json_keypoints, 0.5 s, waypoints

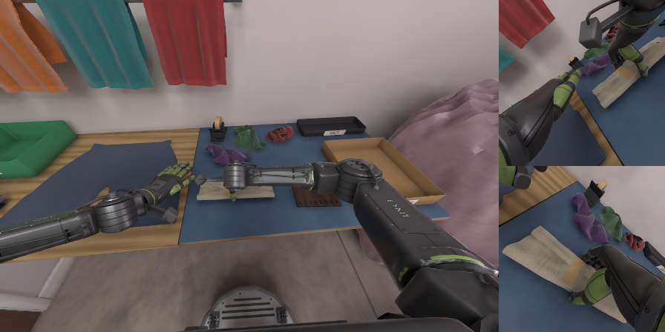R 494 40 804, -1 1 -100, 100 3 -1, 63, tips 15 4 124, 21 83 125, 4 82 125, -13 81 122, -28 90 109. L 436 211 867, 29 -8 -95, -93 23 -30, 30, tips 56 -104 74, 26 -144 97, 4 -154 102, -18 -145 97, -40 -125 83. Base. Head -3 46. Camera 103 -2 1343, 69 -4 -72, -5 -100 0
{"right": {"points": [495.4, 38.1, 924.1, 452.6, 38.2, 804.5, 535.8, 40.8, 803.7], "thumb": [15.5, 4.2, 124.3], "index": [20.8, 82.5, 125.2], "middle": [3.6, 82.3, 125.1], "ring": [-12.6, 81.4, 122.0], "little": [-27.6, 90.2, 108.9]}, "left": {"points": [401.2, 220.4, 981.5, 412.8, 217.1, 859.5, 458.8, 205.5, 874.4], "thumb": [55.6, -104.0, 74.3], "index": [26.4, -143.8, 96.6], "middle": [4.1, -153.7, 101.6], "ring": [-17.7, -145.1, 97.3], "little": [-39.8, -124.6, 83.4]}, "base": [0.0, 0.0, 0.000], "head": [-0.051, 0.805]}

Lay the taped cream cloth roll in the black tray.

{"right": {"points": [495.0, 37.7, 928.1, 460.0, 38.2, 808.3, 528.4, 40.4, 807.9], "thumb": [15.4, 23.2, 123.5], "index": [20.2, 71.5, 124.2], "middle": [3.8, 79.4, 124.9], "ring": [-12.4, 78.4, 121.7], "little": [-27.4, 89.9, 108.9]}, "left": {"points": [399.7, 220.3, 981.4, 413.4, 217.1, 859.8, 458.6, 205.8, 875.0], "thumb": [54.7, -104.2, 74.4], "index": [26.3, -143.8, 96.6], "middle": [4.1, -153.1, 101.4], "ring": [-17.7, -144.9, 97.5], "little": [-39.8, -124.8, 83.4]}, "base": [-0.4, 0.6, 0.000]}
